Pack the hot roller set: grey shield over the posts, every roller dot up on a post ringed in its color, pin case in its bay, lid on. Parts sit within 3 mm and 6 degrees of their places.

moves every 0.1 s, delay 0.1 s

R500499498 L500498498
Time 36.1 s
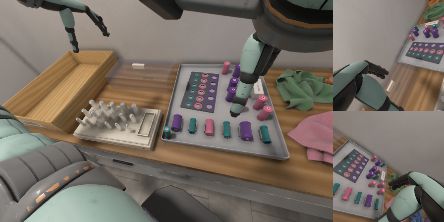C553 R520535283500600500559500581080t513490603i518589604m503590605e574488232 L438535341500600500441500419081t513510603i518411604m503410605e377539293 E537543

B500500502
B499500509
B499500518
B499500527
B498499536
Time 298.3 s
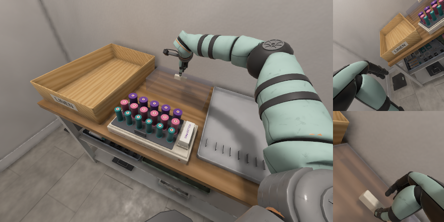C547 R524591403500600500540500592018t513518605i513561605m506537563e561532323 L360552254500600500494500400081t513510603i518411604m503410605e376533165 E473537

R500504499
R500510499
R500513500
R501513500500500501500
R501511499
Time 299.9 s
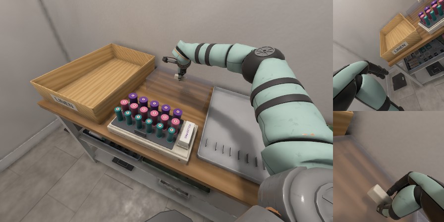C547 R523600403500600500540500592006t513526604i513553605m506537563e560537324 L360552254500600500494500400081t513510603i518411604m503410605e376533165 E473537

Rt500500499i500499500
Rt501511496i502488496m499500498
Rt502522491i504477490m500500497
Rt504529486i506471484
Rm500500497
R501493499t504529486i506472485
R501485498m500500497
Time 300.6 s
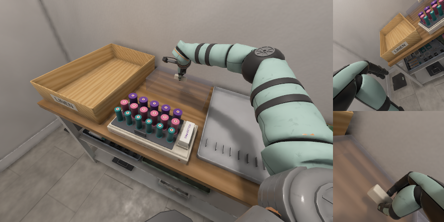C547 R523599403500600500540500592003t513528604i513550605m505537559e560536324 L360552254500600500494500400081t513510603i518411604m503410605e376533165 E473537

R501473498
R501461499
R500453499m500500498
R500448498
R500450496
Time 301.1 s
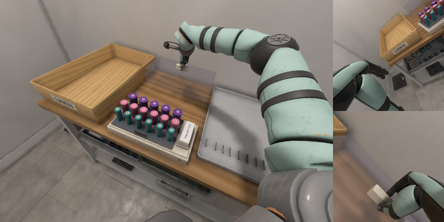C547 R523579403499600500540500592003t513528604i513550605m506537556e560527322 L360552254500600500494500400081t513510603i518411604m503410605e376533165 E473537

R498456493m500500498
R495466486
R491477476
R487486466
R483493458
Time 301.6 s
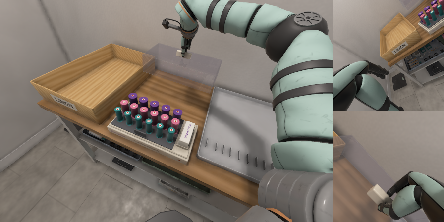C547 R519563393500600500540500592003t513528604i513550605m506537554e564517318 L360552254500600500494500400081t513510603i518411604m503410605e376533165 E473537

R481497453
R480498450499499500500
R480498450
R480499451
R480499450
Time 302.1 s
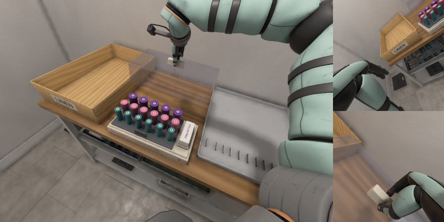C547 R508563367500600501539500592003t513528604i513550605m506537554e567511314 L360552254500600500494500400081t513510603i518411604m503410605e376533165 E473537

R480498450499499500500
R479498451
R479499451
R481499454
R484498460499499500500
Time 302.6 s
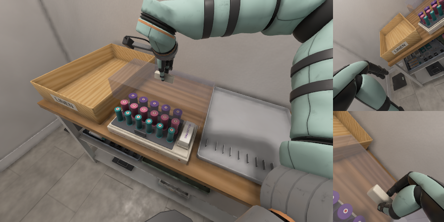C547 R496563341500600501538499592003t513528604i513550605m506537554e561505312 L360552254500600500494500400081t513510603i518411604m503410605e376533165 E473537

R488498468
R492499478
R496498487
hold
R501498498
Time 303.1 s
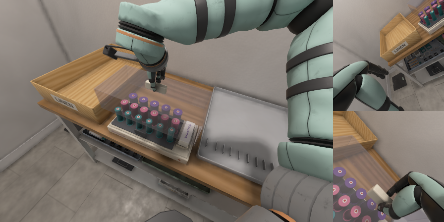C547 R492563331500600500538500593003t513528604i513550605m506537554e557503312 L360552254500600500494500400081t513510603i518411604m503410605e376533165 E473537

hold
hold
R502506499
R502514500499499501500
R502518500
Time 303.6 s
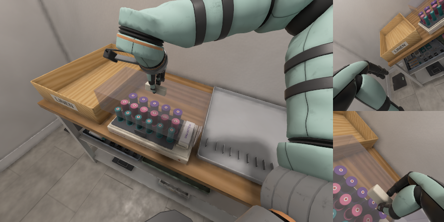C547 R492567331499600499537501593003t513528604i513550605m506537554e557505313 L360552254500600500494500400081t513510603i518411604m503410605e376533165 E473537

R502519500
R502519499
R501519499
R501520499
R502520499
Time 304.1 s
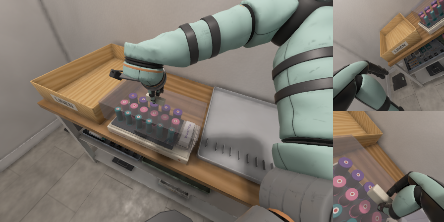C547 R492579331499600499537501593003t513528604i513550605m506537554e555511317 L360552254500600500494500400081t513510603i518411604m503410605e376533165 E473537

R502516499
R502512499
R501506499
R501500500
hold
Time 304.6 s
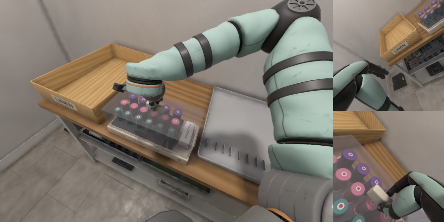C547 R492585331499600499537501593003t513528604i513550605m506537554e553514318 L360552254500600500494500400081t513510603i518411604m503410605e376533165 E473537

hold
R501498499
hold
R502500499
R502505499
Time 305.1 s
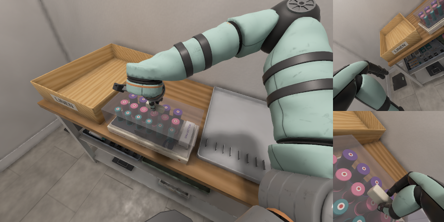C547 R492586331499600499537501593003t513528604i513550605m506537554e553514318 L360552254500600500494500400081t513510603i518411604m503410605e376533165 E473537

R502508500
R502508500
R501505499
R501501499
hold
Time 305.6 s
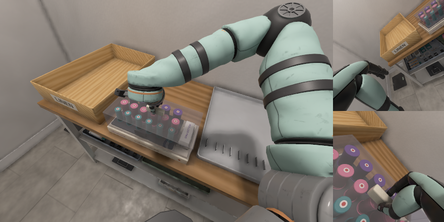C547 R492590331499600499537501593003t513528604i513550605m506537554e552517320 L360552254500600500494500400081t513510603i518411604m503410605e376533165 E473537

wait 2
R502500499t502516494i503485494
Rt500501500i500499500
Rt500499500i500501500
Rt500498500i500501500
Rt500498500i500501500
R501500500t500498500i500502500
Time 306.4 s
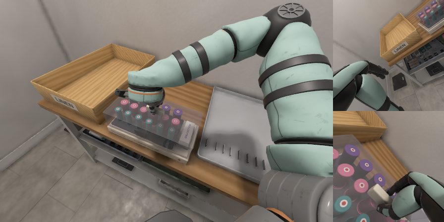C547 R492590331499600499537501593007t513526604i513553605m506537554e552517320 L360552254500600500494500400081t513510603i518411604m503410605e376533165 E473537

Rt499490500i499509500m500500502
Rt499487500i499513500m500500505
Rt500490500i500509500m500499506
Rm500500505
Rt500498500i500501500m500500504
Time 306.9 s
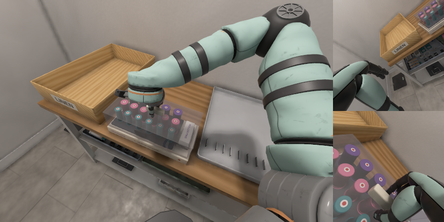C547 R492590331499600499537501593024t513514604i513565605m506537560e552517320 L360552254500600500494500400081t513510603i518411604m503410605e376533165 E473537

hold
hold
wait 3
R502493499
R502483499
R501472500
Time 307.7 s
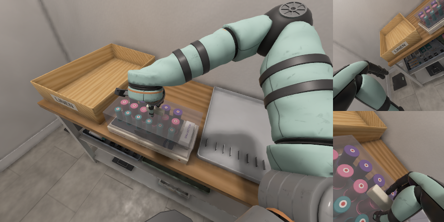C547 R493587331499600499537502593025t513513604i513565605m506537562e553515319 L360552254500600500494500400081t513510603i518411604m503410605e376533165 E473537

R501464500
R503458502
R506453507
R514459516
R525475528
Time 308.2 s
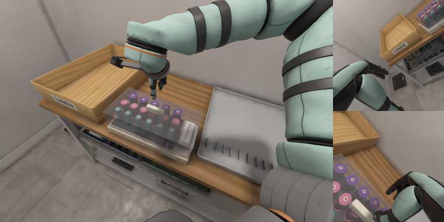C547 R495565335499600499537502593025t513513604i513565605m506537562e561505312 L360552254500600500494500400081t513510603i518411604m503410605e376533165 E473537

R537489524
R546496505
R549498489
R547498481
R538499481
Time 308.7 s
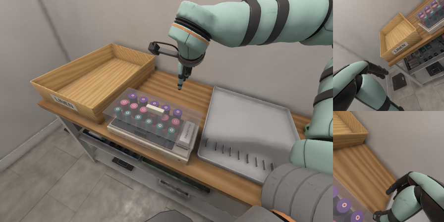C547 R518563336498600499536501593025t513513604i513565605m506537562e584509304 L360552254500600500494500400081t513510603i518411604m503410605e376533165 E473537

R526499486
R515500492
R506500496
R502499499
hold
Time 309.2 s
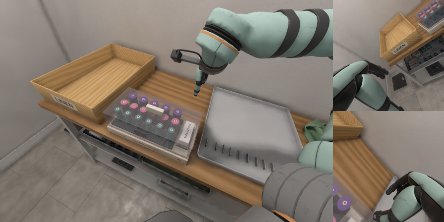C547 R526563333499600499537501593025t513513604i513565605m506537562e592512300 L360552254500600500494500400081t513510603i518411604m503410605e376533165 E473537

hold
hold
hold
hold
hold
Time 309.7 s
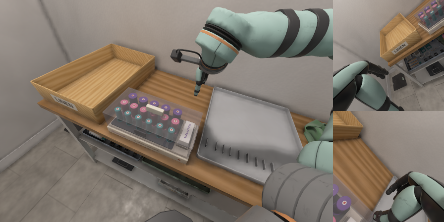C547 R526563333499600499537501593025t513513604i513565605m506537562e592512300 L360552254500600500494500400081t513510603i518411604m503410605e376533165 E473537

hold
hold
hold
hold
hold
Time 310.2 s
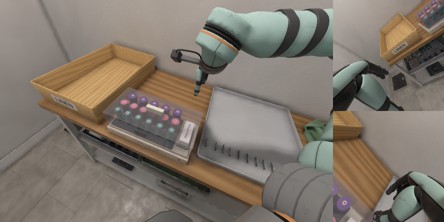C547 R526563333499600499537501593025t513513604i513565605m506537562e592512300 L360552254500600500494500400081t513510603i518411604m503410605e376533165 E473537

done
